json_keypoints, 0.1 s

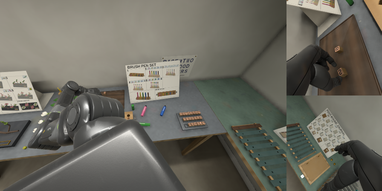R 441 -411 481, 0 0 -100, 100 0 0, 96, tips 15 -12 123, 21 106 124, 4 106 125, -13 107 122, -28 104 102. L 13 681 46, 3 19 -98, -99 16 0, 15, tips 15 -26 124, 15 -68 126, 6 -44 74, -10 -40 66, -22 -39 60. Base. Head 57 48. Camera 31 66 670, 37 55 -75, 83 -55 0
{"right": {"points": [441.0, -411.2, 600.8, 383.4, -411.1, 480.6, 499.4, -411.2, 481.0], "thumb": [14.9, -12.0, 123.1], "index": [21.1, 105.6, 124.2], "middle": [3.9, 106.3, 125.3], "ring": [-12.5, 106.7, 121.6], "little": [-28.2, 104.4, 102.2]}, "left": {"points": [9.4, 658.4, 164.0, -3.9, 683.7, 46.2, 30.6, 678.3, 46.3], "thumb": [15.1, -26.0, 124.3], "index": [15.3, -68.0, 125.7], "middle": [6.4, -43.7, 74.2], "ring": [-9.9, -39.9, 65.7], "little": [-21.6, -39.0, 59.6]}, "base": [0.0, 0.0, 0.000], "head": [0.987, 0.845]}

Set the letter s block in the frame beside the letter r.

{"right": {"points": [441.4, -411.0, 600.8, 383.7, -410.8, 480.7, 499.7, -411.0, 481.0]}, "left": {"points": [9.1, 658.8, 149.2, -4.3, 684.0, 31.4, 30.3, 678.8, 31.5], "thumb": [15.1, -25.4, 125.0], "index": [15.2, -67.7, 125.7], "middle": [6.4, -43.8, 74.4], "ring": [-9.9, -39.8, 65.7], "little": [-21.4, -39.1, 59.6]}, "base": [0.0, -0.1, 0.000]}
